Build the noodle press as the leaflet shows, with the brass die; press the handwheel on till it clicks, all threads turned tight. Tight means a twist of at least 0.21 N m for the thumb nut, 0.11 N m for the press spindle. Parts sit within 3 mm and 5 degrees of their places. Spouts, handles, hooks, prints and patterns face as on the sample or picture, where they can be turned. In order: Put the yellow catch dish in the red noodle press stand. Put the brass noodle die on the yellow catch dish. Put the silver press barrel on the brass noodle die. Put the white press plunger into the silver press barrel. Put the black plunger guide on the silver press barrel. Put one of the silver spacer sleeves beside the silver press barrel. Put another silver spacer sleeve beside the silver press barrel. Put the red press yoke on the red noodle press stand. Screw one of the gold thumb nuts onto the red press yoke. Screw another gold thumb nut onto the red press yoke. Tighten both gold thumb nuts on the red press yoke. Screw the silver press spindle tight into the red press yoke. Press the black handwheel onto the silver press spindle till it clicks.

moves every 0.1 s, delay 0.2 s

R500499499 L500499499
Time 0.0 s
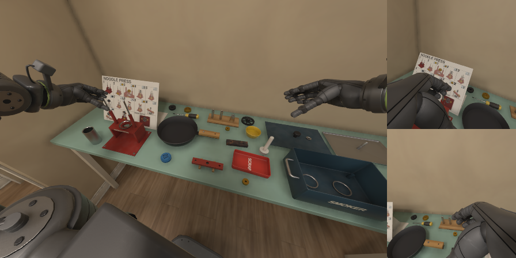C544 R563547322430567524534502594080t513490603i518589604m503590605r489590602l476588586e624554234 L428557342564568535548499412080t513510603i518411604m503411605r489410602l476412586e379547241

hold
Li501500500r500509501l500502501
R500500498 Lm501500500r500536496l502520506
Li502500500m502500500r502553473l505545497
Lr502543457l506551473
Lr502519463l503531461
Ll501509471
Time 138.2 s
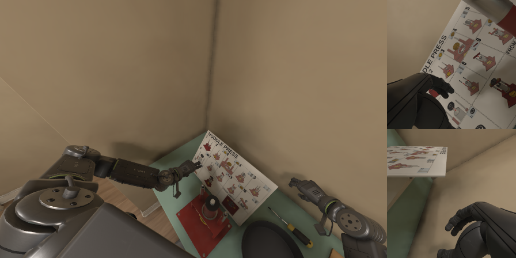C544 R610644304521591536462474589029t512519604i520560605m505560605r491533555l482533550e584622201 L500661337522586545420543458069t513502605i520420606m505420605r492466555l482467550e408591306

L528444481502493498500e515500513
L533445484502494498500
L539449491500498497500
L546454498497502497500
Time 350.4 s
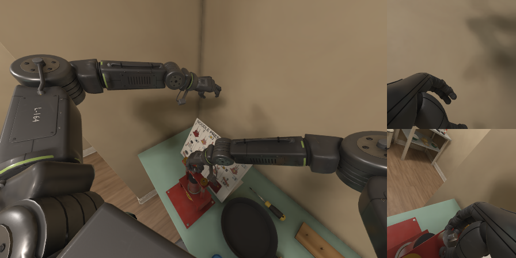C544 R502629319501600499414502551021t511523604i519557605m504556605r492534549l482533544e585555281 L518574378527579555404528508041t512487605i520434606m505434605r492466555l482467550e420534322

R500499499502553501500t504513496i500494498r500501499l500501499e482525505
R499499500501545501500
R499499500501534501500e481508507
hold
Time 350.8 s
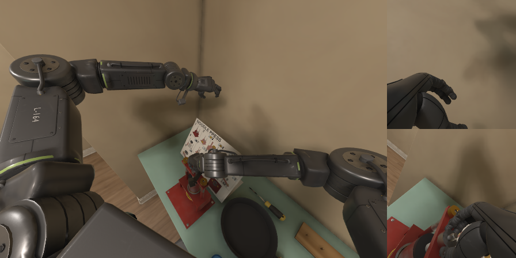C544 R501629319500600499457500590021t511523604i520557605m504556605r492535548l482534543e583566281 L518574378527579555404527508041t512487605i520434606m505434605r492466555l482467550e419533322

R500499499500510500500
hold
R500499499500502499500
hold
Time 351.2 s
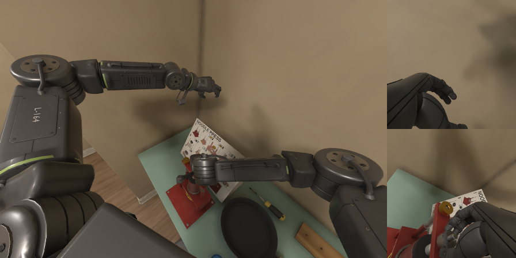C544 R501629319499600500484499599021t511522604i520556605m504556605r492535547l482535543e578568282 L518574378527579555404527508041t512487605i520434606m505434605r492466555l482467550e419534322

hold
R500499499500495500500t504512497i499496499m500495498r500501499
R500499499500487500500t502505499i499498499m500498499
R500499499500473500500t500499500i500501500m500501500r500499500
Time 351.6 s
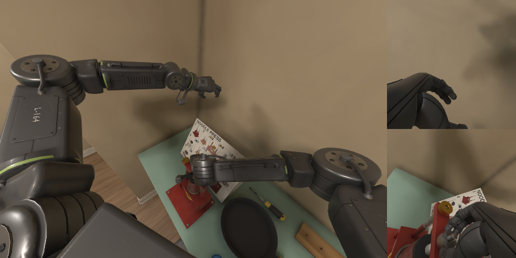C544 R501629319499600501485499599021t511522604i520556605m504556605r492535547l482535543e578568283 L518574378527579555404527508041t512487605i520434606m505434605r492466555l482467550e419534322

R500499499500459499500r500499501e520481494
R500500499500449499500t499499500i501501500m500501500
R501499498500444500500i500501500
R502499498500446501500i500499500
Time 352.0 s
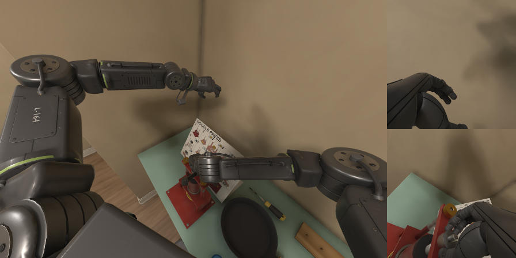C544 R501629319500600500461500592024t511520604i520557605m504557605r492535547l482535543e582565281 L518574378527579555404527508041t512487605i520434606m505434605r492466555l482467550e420534322

R502497500500451501500i500499500
R501497502501453501500e495494503
R500497503501452501500
R500497500501448502500
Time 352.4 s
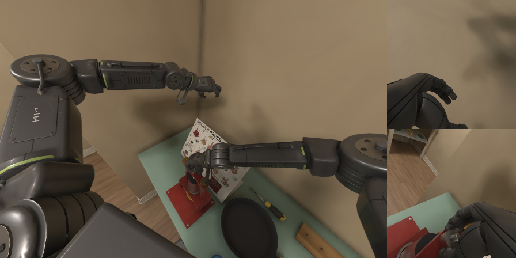C544 R501630318501600499415502553026t511520604i520558605m504559605r492535548l482535543e583553281 L518574378527579555404527508041t512487605i520434606m505434605r492466555l482467550e420533322

R500497498500443503500
R500498497500444503500
R499498497500452502500e471524508
R499499497500464502500i499498500
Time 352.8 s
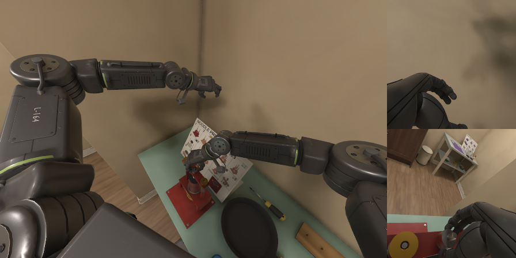C544 R502629320502600500400502501026t511520604i521558605m504558605r492535548l482535543e582563282 L518574378527579555404527508041t512487605i520434606m505434605r492466555l482467550e420533322

R500499497500479501500i499498500
hold
hold
hold
